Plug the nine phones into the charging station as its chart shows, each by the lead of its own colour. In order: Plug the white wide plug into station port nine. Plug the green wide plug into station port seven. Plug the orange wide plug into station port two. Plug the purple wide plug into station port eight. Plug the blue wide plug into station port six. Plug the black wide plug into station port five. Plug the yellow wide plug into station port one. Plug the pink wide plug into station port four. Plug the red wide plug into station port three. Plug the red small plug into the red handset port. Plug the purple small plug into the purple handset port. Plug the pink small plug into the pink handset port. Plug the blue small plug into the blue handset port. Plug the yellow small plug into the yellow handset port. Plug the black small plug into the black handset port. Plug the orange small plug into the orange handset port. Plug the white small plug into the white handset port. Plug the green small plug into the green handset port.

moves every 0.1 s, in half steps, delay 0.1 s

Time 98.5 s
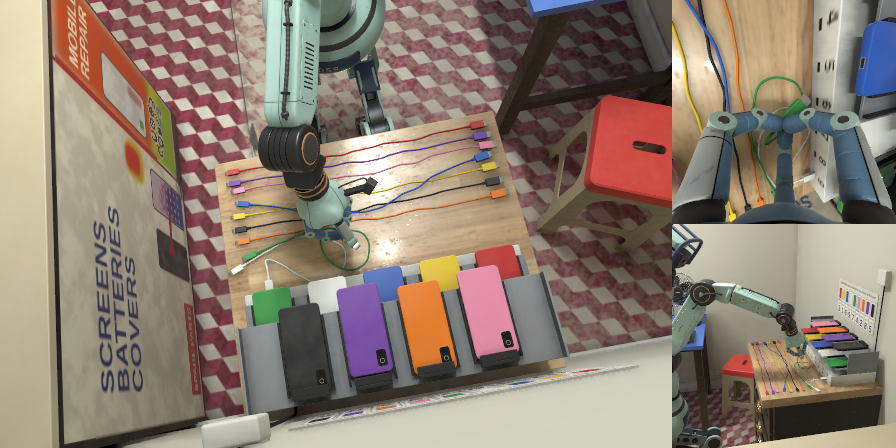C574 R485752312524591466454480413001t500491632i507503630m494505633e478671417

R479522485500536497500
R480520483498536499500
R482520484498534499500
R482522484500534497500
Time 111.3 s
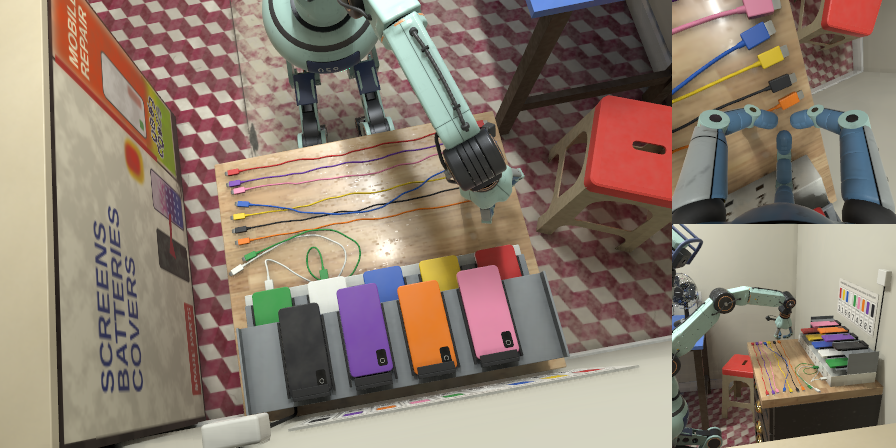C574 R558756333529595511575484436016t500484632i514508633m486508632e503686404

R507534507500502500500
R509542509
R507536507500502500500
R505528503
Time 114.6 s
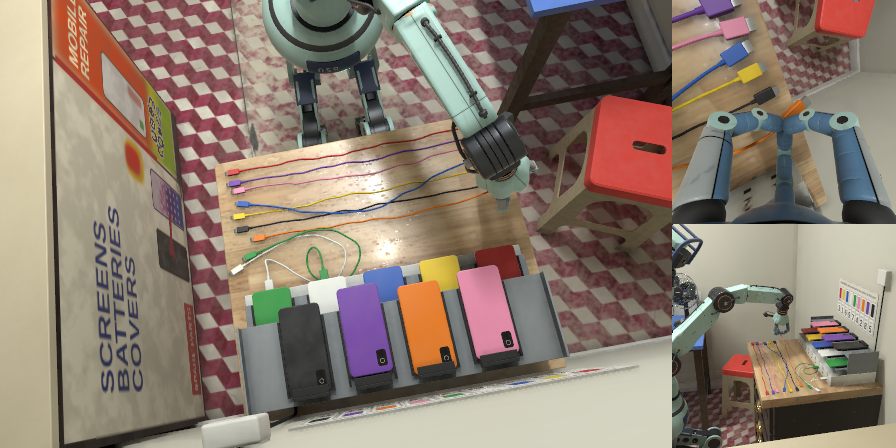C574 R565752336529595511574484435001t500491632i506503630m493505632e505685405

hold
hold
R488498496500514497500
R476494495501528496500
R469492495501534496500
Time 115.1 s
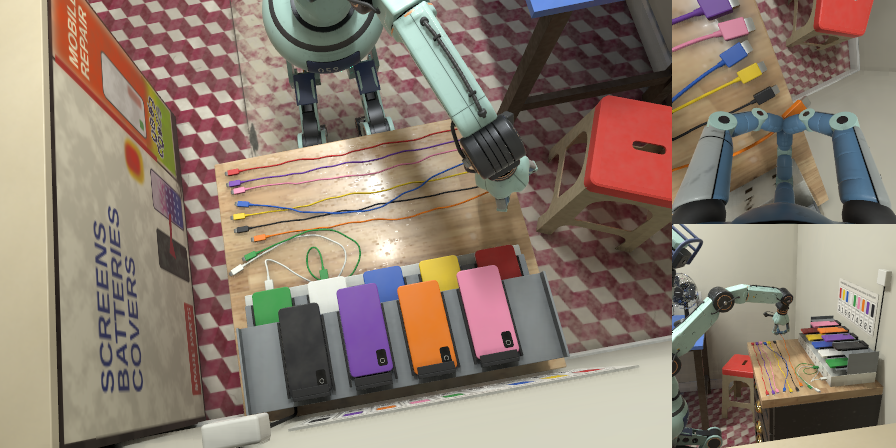C574 R564752335531595508569484429001t500491632i506503630m493505632e503683407

R470492494501536496500
R469492492501536496500
R467492494501536496500
R469492495500536497500
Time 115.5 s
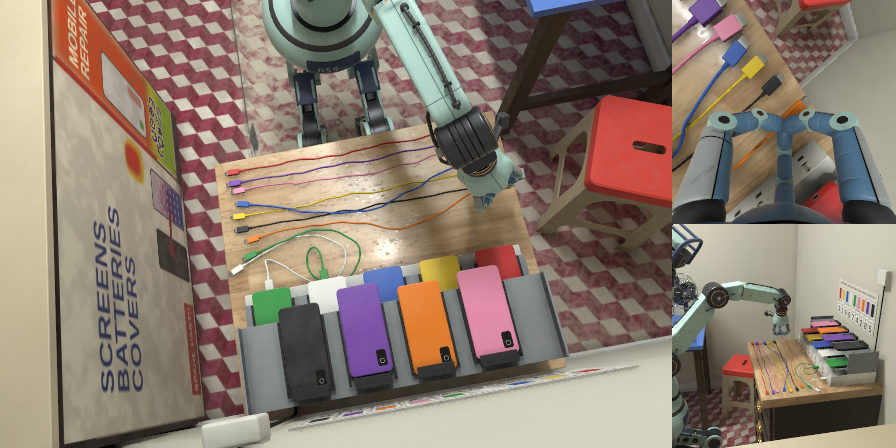C574 R557750334536593500547482413001t500491632i506503630m493505632e497677412

R470492494500536497500
R470494494501536496500
R470494494499536494500
R473496493498536496500
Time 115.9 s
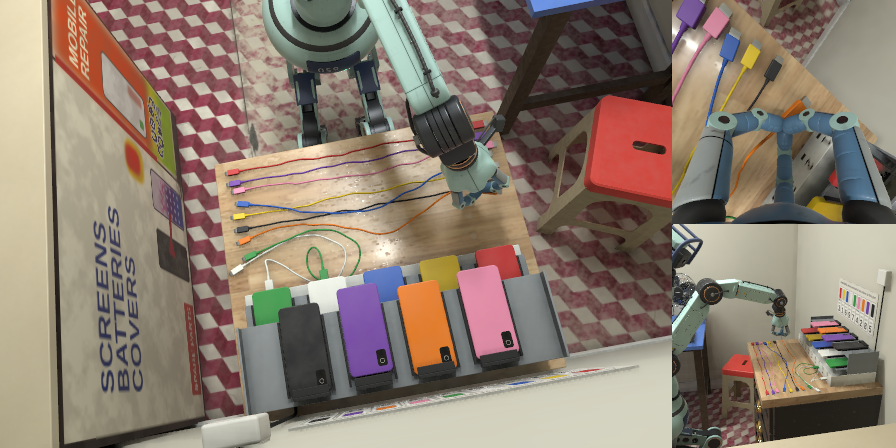C574 R551749332537592491524481405001t500491632i506503630m493505632e494673416

R476498493500536497500
R477500491500536497500
R480504490498536496500
R483506490498536496500
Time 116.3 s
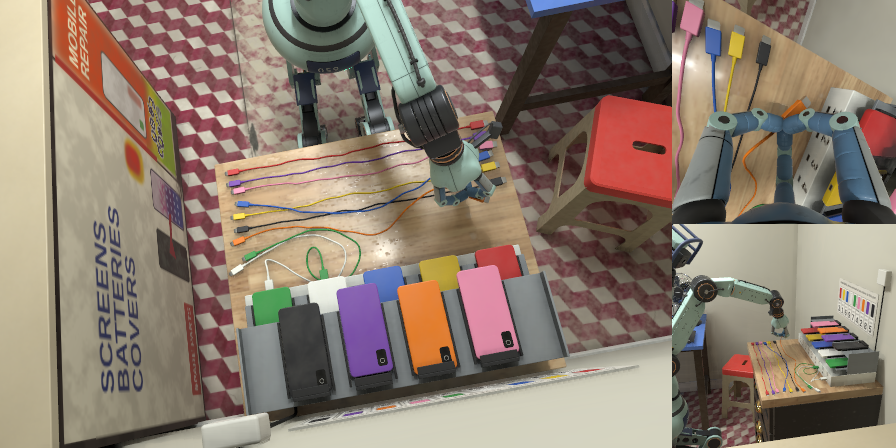C574 R545748330535591478492480402001t500491632i506503630m493505632e491669422

R485508490498536496500
R491510489498536496500
R494512488498536496500
R495516487498536496500
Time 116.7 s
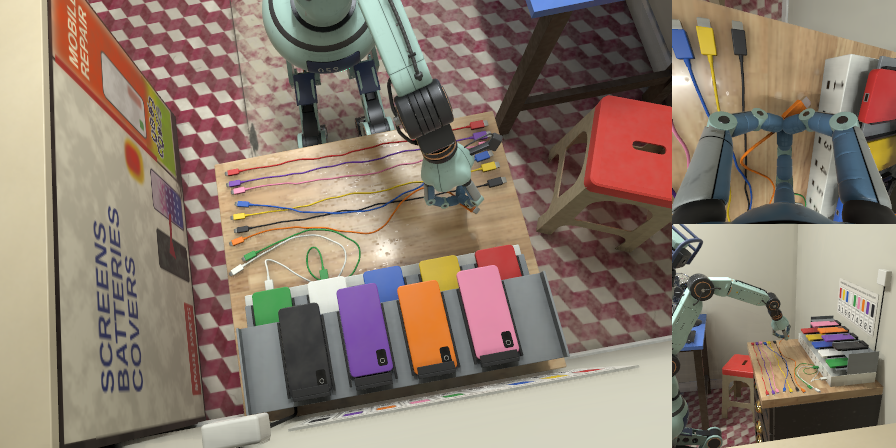C574 R542750327531590468465479409001t500491632i506503630m493505632e490668424

R498520486497536498500
R500522486497536498500
R502524484497536498500
R503524485497536498500
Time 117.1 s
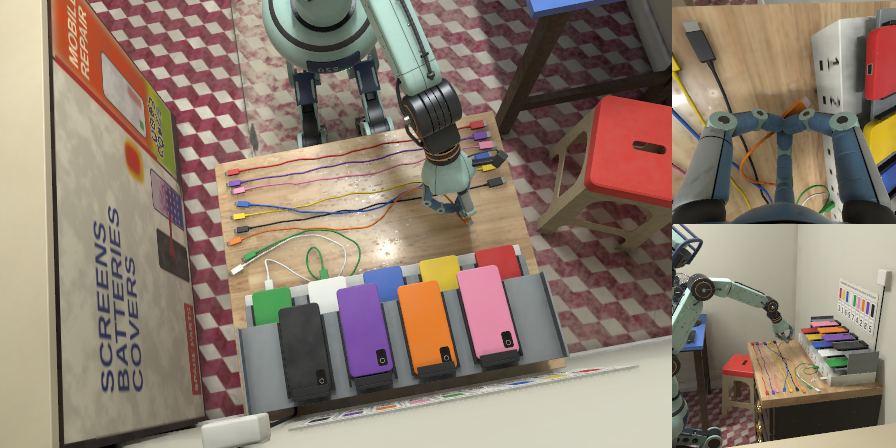C574 R541755323522588458441478422001t500491632i506503630m493505632e492669423

R503524485497538498500
R503524485495536497500
R503522482495534497500
R502518477497528498500
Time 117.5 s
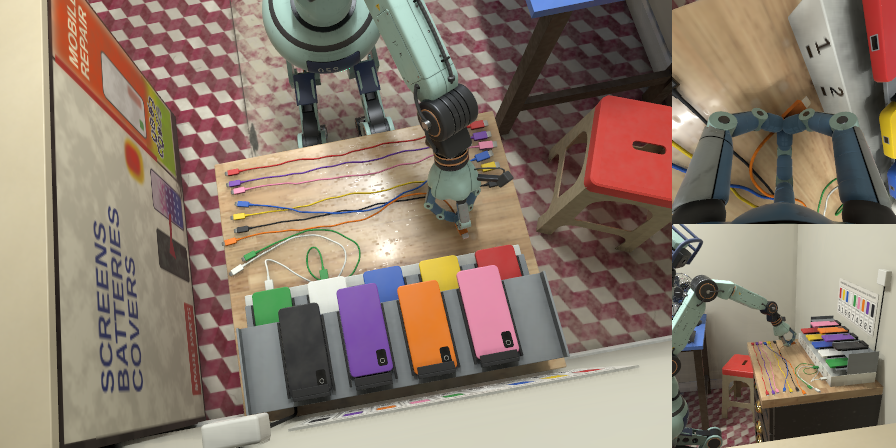C574 R542760320512586451422478442001t500491632i506503630m493505632e496671419

R501512474498518499500
R500506483500508500500
hold
R500500500
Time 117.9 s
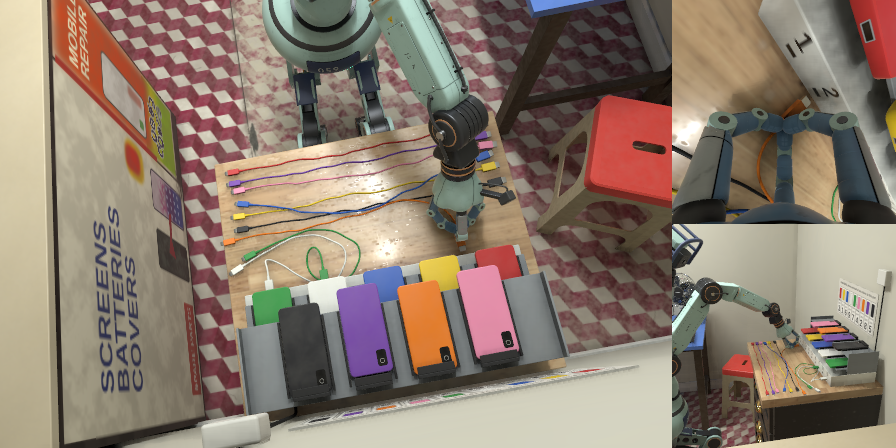C574 R542762315507586449416478451001t500491632i506503630m493505632e498674417

hold
hold
R501498491503502502500
R502496484505502506500
R502498487
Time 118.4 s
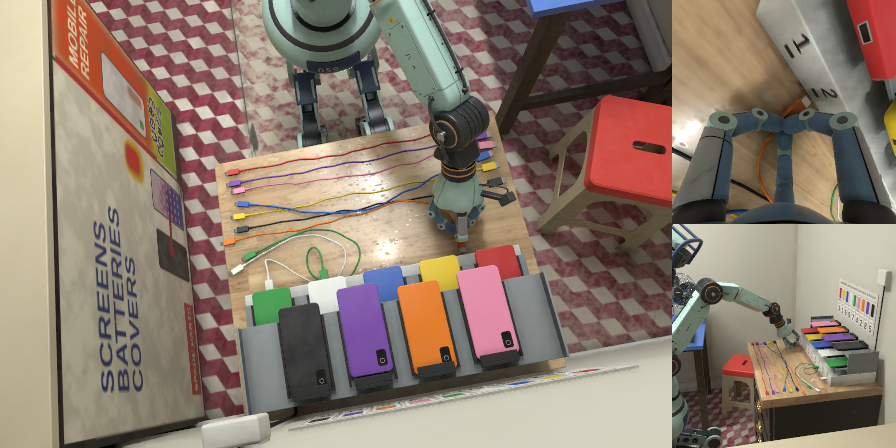C574 R542762314505587451416477452001t500491632i506503630m493505632e499675415

R501498491502500501500
R500498493500500500500
R501500491496500499500
R503500490491500499500
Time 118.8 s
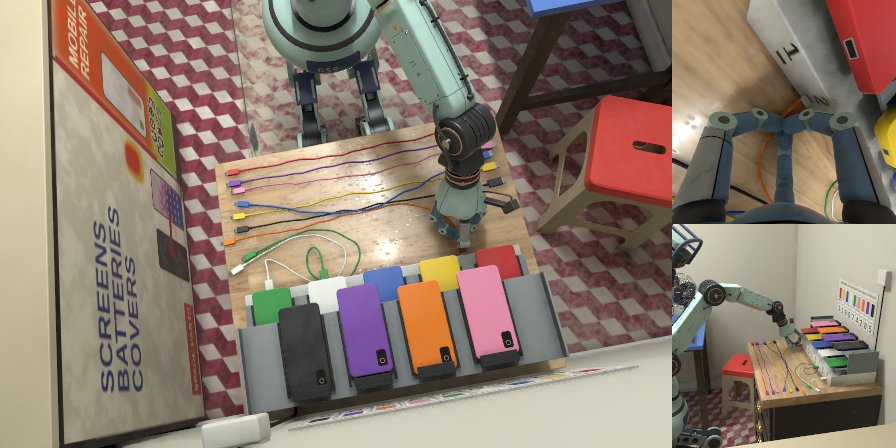C574 R542762312504587452416477451001t500491632i506503630m493505632e499676414

R503498490488500499500i498499499
R502498487487500498500i497498499m506496496
R502500484487500498500t500505497i496498498m507496495
R503500482490500497500t500506496i495498497m508495494
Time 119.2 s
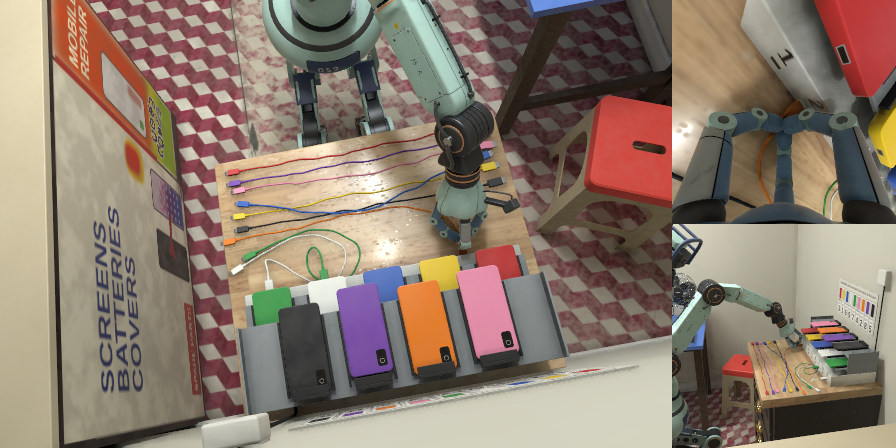C574 R542761310504583444416473453001t500490632i506503630m492504632e499675415

R503500482492500497500t500507496i495497496m509495493
R502500484
Rm509495494
R501502491
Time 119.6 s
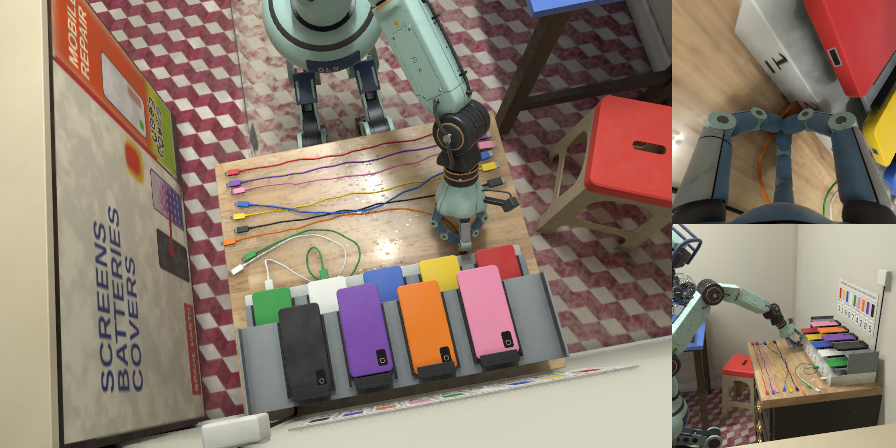C574 R543761310506580441415472455001t500490632i506503630m492504632e499675415

R500502497
R501502498
hold
hold
